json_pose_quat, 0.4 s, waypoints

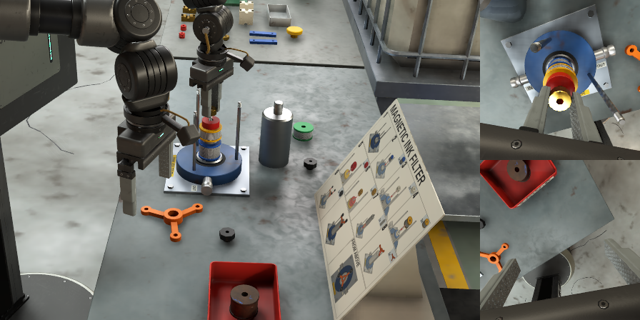R 563 -267 283, 0 0 -100, 0 -100 0, 110. L 455 231 170, 0 0 -100, -18 -98 0, 26. Base. Camera 1039 -1116 947, -30 80 -53, 92 38 5
{"right": {"position": [0.563, -0.267, 0.283], "rotation": [0.000, -1.000, 0.000, 0.000], "gripper": 0.110}, "left": {"position": [0.455, 0.231, 0.170], "rotation": [0.002, -0.996, 0.088, -0.002], "gripper": 0.026}, "base": [0.000, 0.000, 0.000]}

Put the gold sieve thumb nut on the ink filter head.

{"right": {"position": [0.563, -0.266, 0.283]}, "left": {"position": [0.455, 0.230, 0.160], "rotation": [0.002, -0.997, 0.071, -0.002], "gripper": 0.000}}
